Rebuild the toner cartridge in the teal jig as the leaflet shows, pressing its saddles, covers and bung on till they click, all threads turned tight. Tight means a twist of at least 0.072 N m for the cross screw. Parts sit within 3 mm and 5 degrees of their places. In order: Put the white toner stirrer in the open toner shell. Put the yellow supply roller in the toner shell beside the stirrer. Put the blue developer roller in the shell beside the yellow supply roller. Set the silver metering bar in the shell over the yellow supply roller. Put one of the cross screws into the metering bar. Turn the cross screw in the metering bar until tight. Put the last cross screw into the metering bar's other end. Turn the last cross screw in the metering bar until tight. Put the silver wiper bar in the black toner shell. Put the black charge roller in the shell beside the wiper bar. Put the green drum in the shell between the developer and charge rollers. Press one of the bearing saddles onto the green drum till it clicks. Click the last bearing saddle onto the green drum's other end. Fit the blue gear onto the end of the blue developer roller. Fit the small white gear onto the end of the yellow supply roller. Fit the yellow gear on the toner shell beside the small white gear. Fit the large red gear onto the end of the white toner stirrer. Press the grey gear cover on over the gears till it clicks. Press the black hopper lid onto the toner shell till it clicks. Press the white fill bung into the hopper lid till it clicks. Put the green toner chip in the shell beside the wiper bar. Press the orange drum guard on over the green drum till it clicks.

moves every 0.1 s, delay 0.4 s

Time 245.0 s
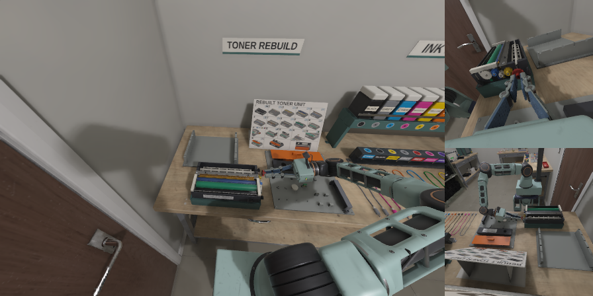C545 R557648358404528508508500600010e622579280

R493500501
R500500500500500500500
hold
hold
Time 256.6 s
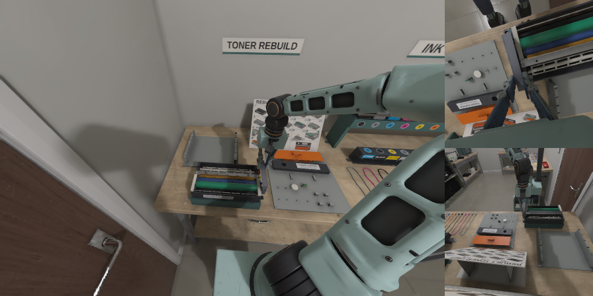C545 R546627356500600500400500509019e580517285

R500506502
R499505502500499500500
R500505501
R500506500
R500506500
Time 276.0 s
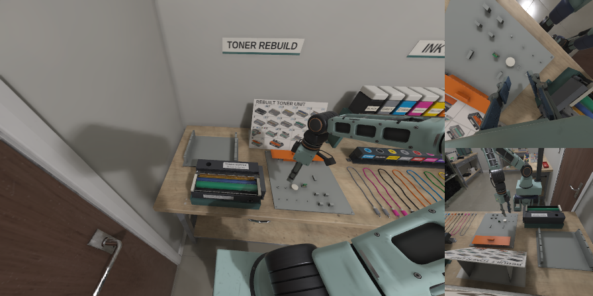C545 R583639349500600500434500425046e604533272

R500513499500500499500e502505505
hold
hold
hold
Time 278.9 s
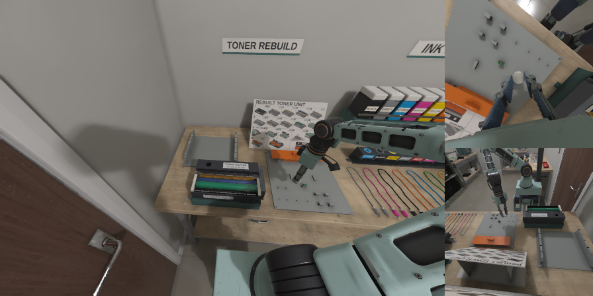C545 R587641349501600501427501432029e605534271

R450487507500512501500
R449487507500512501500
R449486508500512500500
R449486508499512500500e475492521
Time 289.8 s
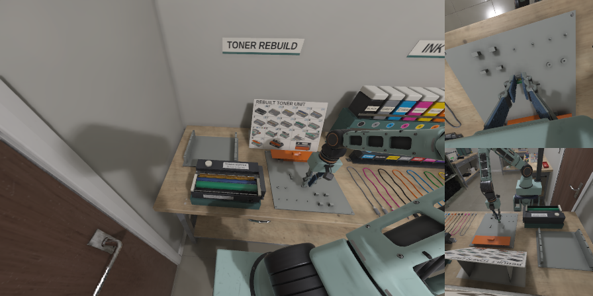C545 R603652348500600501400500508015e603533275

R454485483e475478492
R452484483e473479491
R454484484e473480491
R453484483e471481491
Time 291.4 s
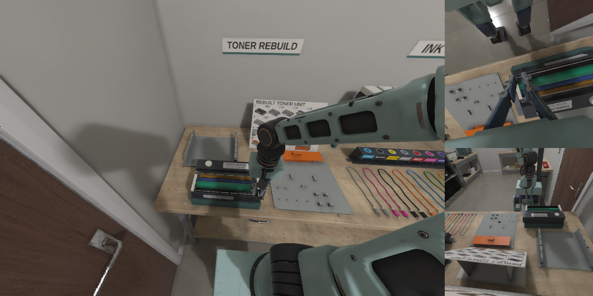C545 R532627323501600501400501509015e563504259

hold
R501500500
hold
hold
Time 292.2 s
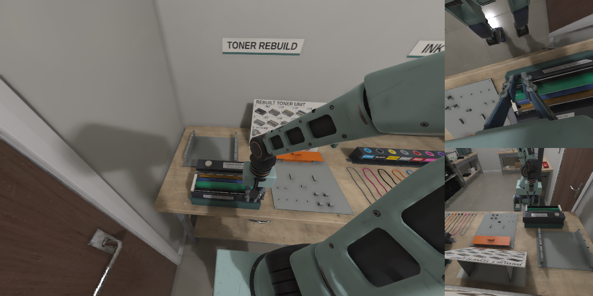C545 R529636322500600501400500509015e553502266

R500505502500500500500e499501507
R500505501
R500506501
R500506501
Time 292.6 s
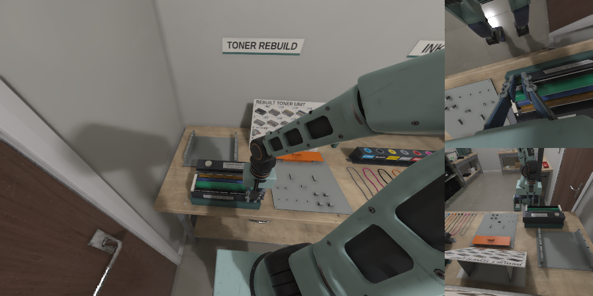C545 R530638322500600501400500508015e552502268

R500506500
R500506500
hold
hold
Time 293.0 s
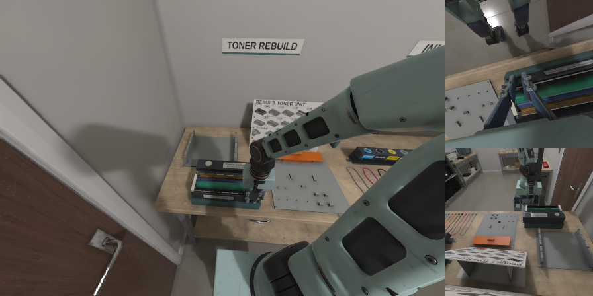C545 R530641323500600501400500508015e553503271

R500500500500500500510
R500500500500500500508
R500497499
R500493498
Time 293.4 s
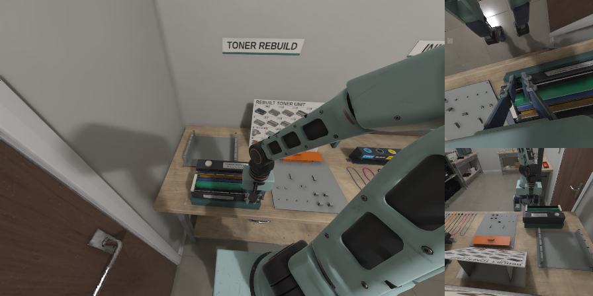C545 R529642323500600501400500508015e554504273

R500489498
R500486499e482495481
R500484500e489496481
R501479502500499500500e512500482
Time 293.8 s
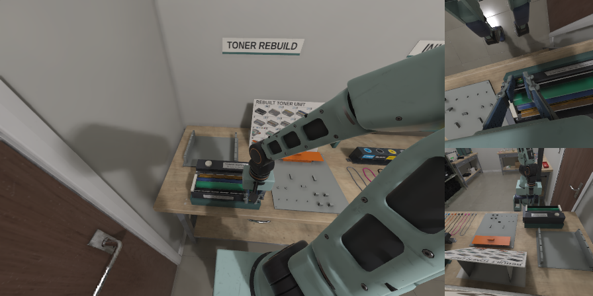C545 R529642322500600501400500508023e553503272

R505472505500497500500e532504482
R512475510500494500500e529505489
R518484517500490500507e515504500
R524496524499486500500e504502512
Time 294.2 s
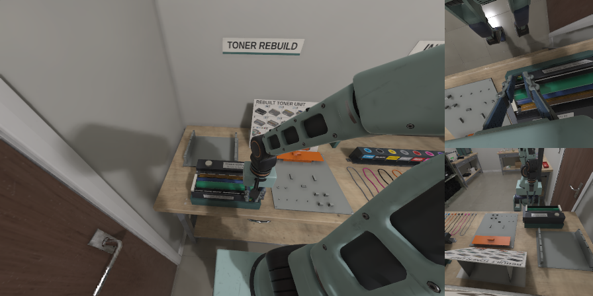C545 R530635322500600501400500508023e548501265

R528504528499484500500e508504522
R531508532500483500500e525510527
R534510534501481500500
R537511536501479499500
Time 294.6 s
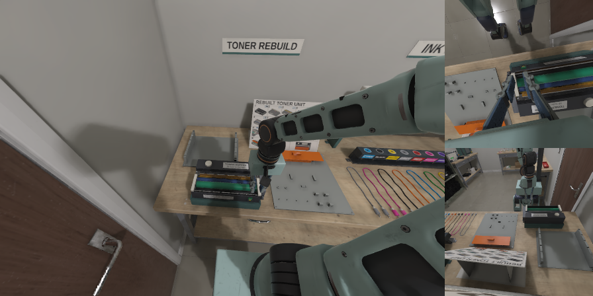C545 R535626328500600501400500496026e558503260

R538511536500479499500
R538511537500479499500
R537511537501480499500
R537511537501480499500e532531521
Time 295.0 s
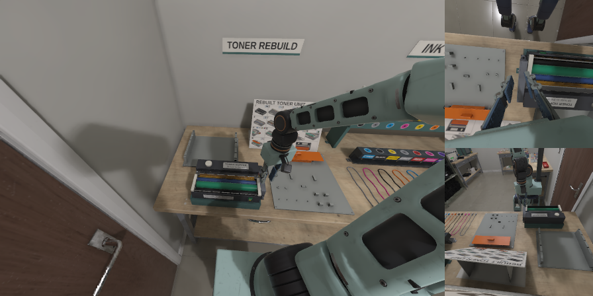C545 R549630341499600500405499470030e568508271

R537510537501479499500
R537510536501480500500
R536510536501480500500
R536510537501479499500
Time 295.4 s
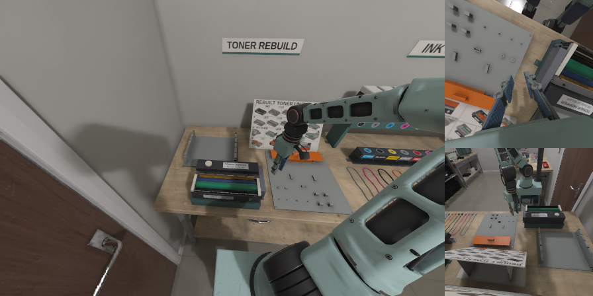C545 R566634357499600500419499442030e585519282

R536510537501479499500
R537510537501479499500e513536523
R536510536501480500500
R537510537501480500500
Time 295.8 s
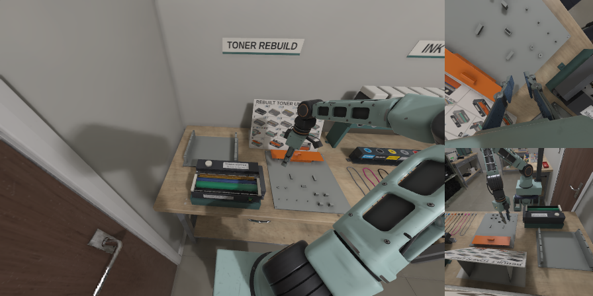C545 R582639372499600499440499420030e596534292

R534509536501481499500
R530508532502483499500
R524506525502487499500
R516503515501492499500
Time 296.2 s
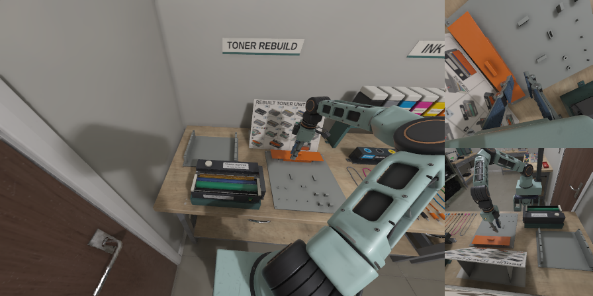C545 R598643388499600499468498405030e601550302

R507500507501496499500
R501500502
hold
hold
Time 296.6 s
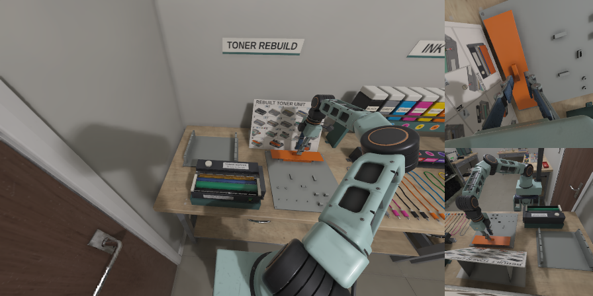C545 R610647400499600499489499401030e599563313

R500508500501500500494
R499516499
R499520499501500501500
R499517500
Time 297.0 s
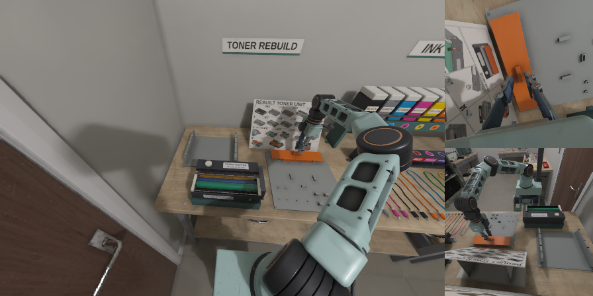C545 R611647401500600500492500400030e599564315

R500510500
hold
hold
R500499500500501500476
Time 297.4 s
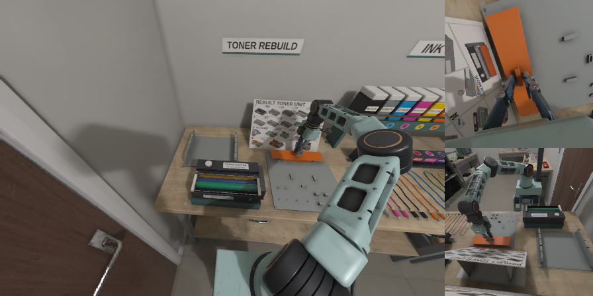C545 R611653400499600501492501400024e600566314

Re502503499
hold
hold
hold
hold
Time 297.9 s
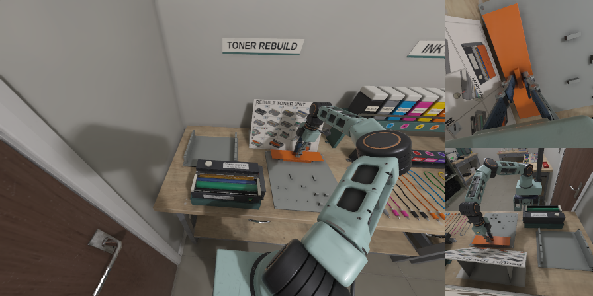C545 R611655400499600501491501400024e600567314

hold
hold
R500488500
R499474500
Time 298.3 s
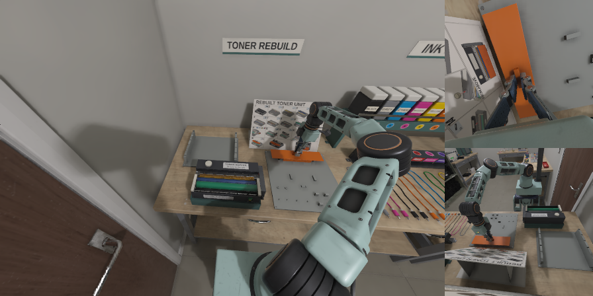C545 R611655400499600501491501400011e601568314

R498461499
R495455497
R487460492
R477468485e500474484
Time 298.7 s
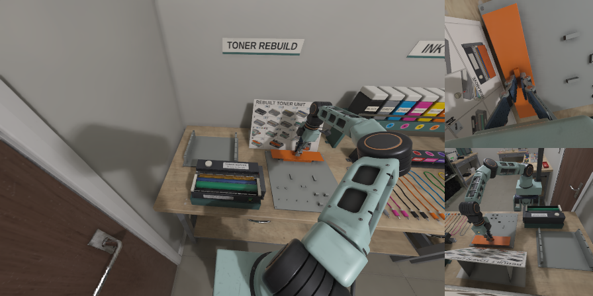C545 R610653400499600501491501400011e601567314

R466479479e502474479
R460486474e501473478
R455490472e498473479
R454490471e496475481
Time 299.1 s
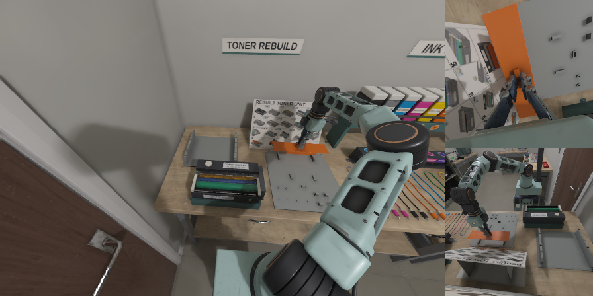C545 R608636399499600501491501400011e599557311

R453490471e493475482
R454490471e491477484
R455491472499499500500e489478486
R454491472e488479488
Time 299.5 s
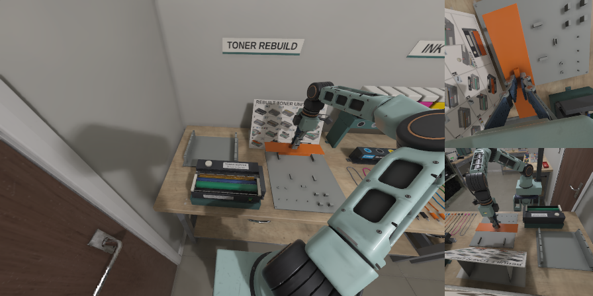C545 R591629388500600502491502400011e599545301

R454490471499500501500
R453490471
R454490471
R455491473
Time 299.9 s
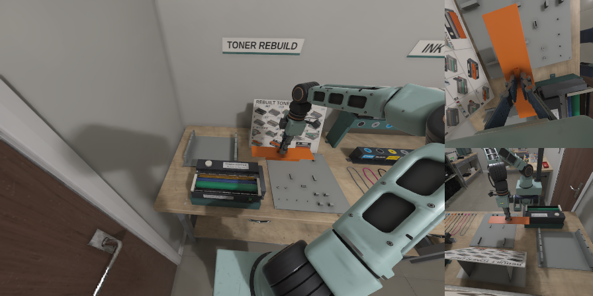C545 R571625376501600501491502400011e595533293

R455491473e484486493
R454490472e484487494
R453490471
R453490471
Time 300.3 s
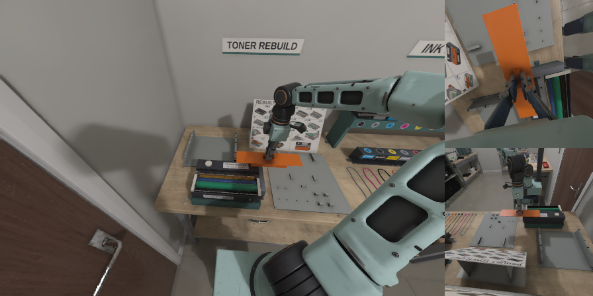C545 R551621363500600501492501400011e588524288

R454490472
R455491473499500500500
R460497476
R467505480
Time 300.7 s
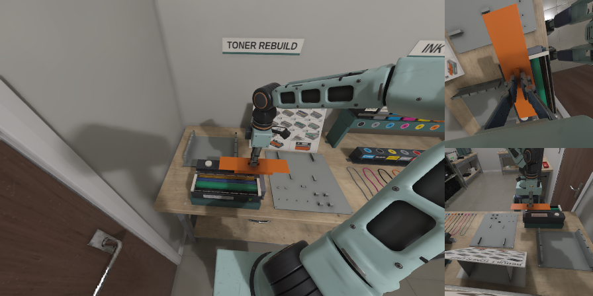C545 R531617351500600501491501400011e579517284

R478517487
R487527492
R493529497
R497525499e499506516
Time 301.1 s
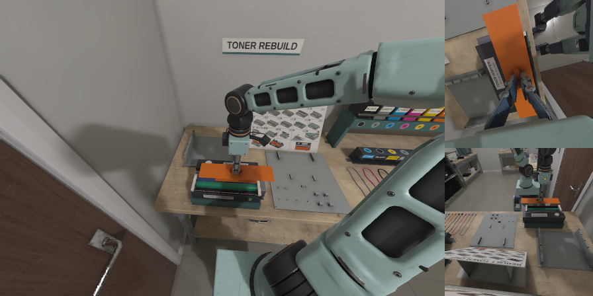C545 R512614339501600501491501400011e569511282

R500514500e502505510
Re501502503
hold
hold
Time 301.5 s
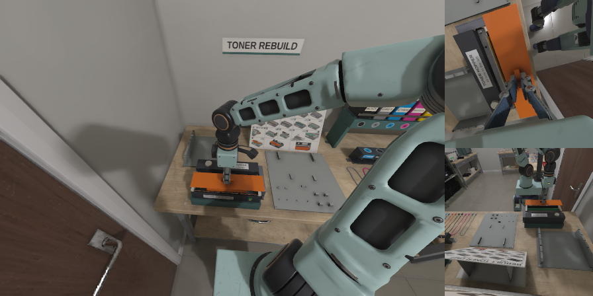C545 R504624335501600500491500400011e564511287

R499505500
R498509500
R497510500
R498508501
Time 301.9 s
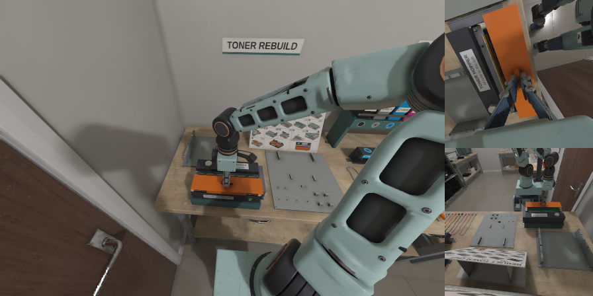C545 R504628335500600500491500400011e564512290

R499506501
R500504501
R500502501
R500501500
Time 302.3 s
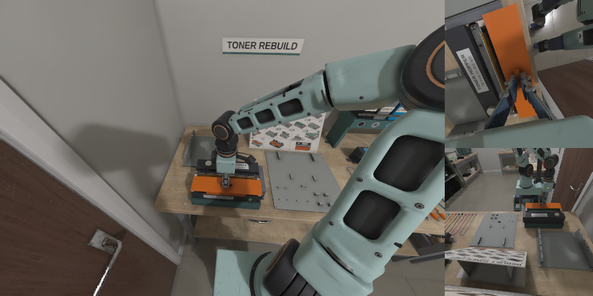C545 R504631335500600500491500400011e563513292

hold
hold
hold
R500502500
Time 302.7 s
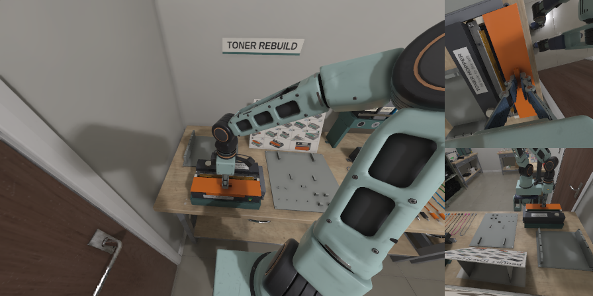C545 R503633336500600500492500400011e563513294

R500504500
R500506500499500499500
R500508500
R500510500
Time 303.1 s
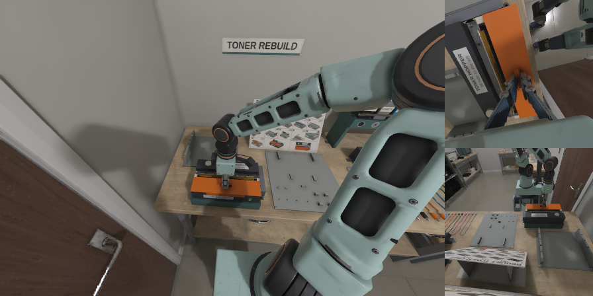C545 R503633336500600501491500400011e563513294

R500511500
R500512500
hold
hold
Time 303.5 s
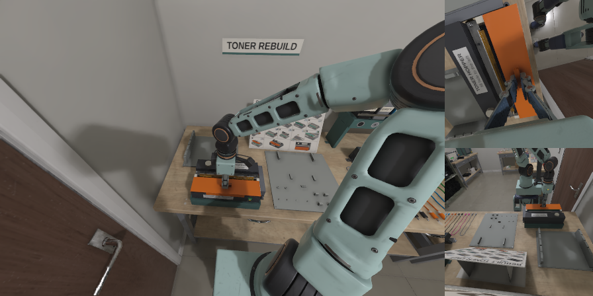C545 R503633336499600501492501400011e563514295

R500507500
R500504500
R500501500
R500499500
